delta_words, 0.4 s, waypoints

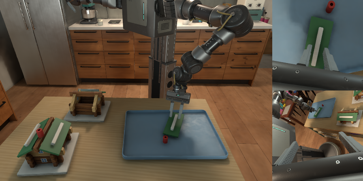R -327 118 1239, 58 59 -55, -81 38 -45, 110. L 185 579 734, -14 93 -35, -93 0 37, 31. Base. Camera 639, -1 51 86, 100 2 0

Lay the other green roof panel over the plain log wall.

R right 0 L left 2 down 26 near 5 tipaway 0 B500500500
